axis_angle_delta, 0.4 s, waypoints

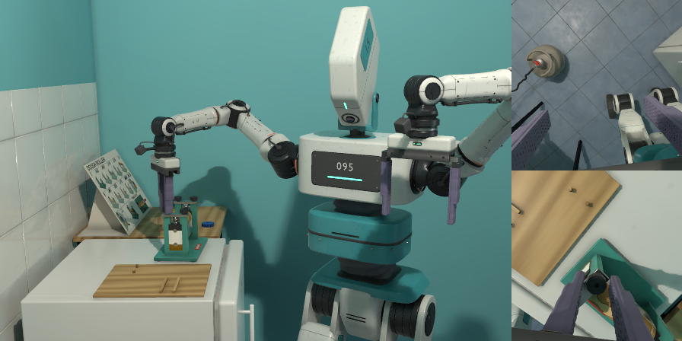R 230 -574 171, 1 -1 -100, -43 -90 1, 34. L 353 263 298, 0 0 -100, 0 -100 0, 128. Base. Camera 1494 613 607, -82 -55 -18, -55 83 -1

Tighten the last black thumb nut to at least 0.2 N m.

right position: 0.0 0.0 0.0; rotation: 0.00 0.01 1.00 51.4
left position: 0.0 0.0 0.0
base: 0.0 0.0 0.0
